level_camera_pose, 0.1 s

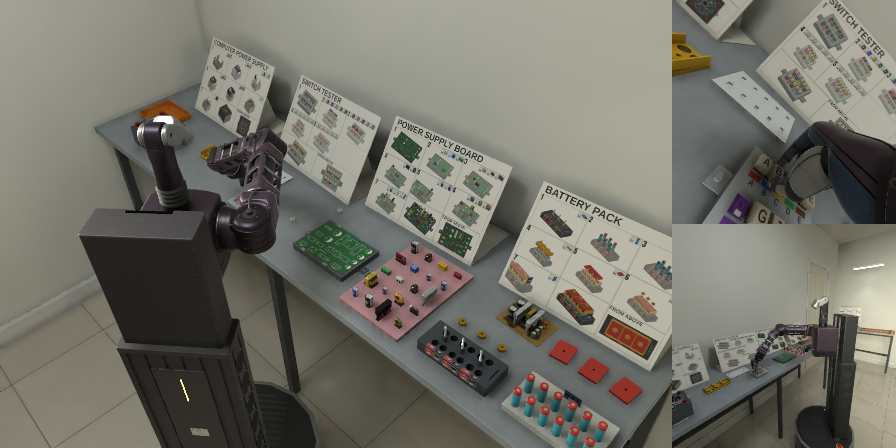R -347 1169 1617, 2 100 1, 75 -2 66, 6, tips 13 25 105, 13 51 106, 6 37 60, -8 34 53, -18 33 48. Base. Camera 1210, -4 64 77, 100 6 0
R413792654502600501575498566006t500500500i500500500m500500500r500500500l500500500 B500500500

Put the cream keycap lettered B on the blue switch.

R413792654502600501575498566011t500496500i500504500m500500501
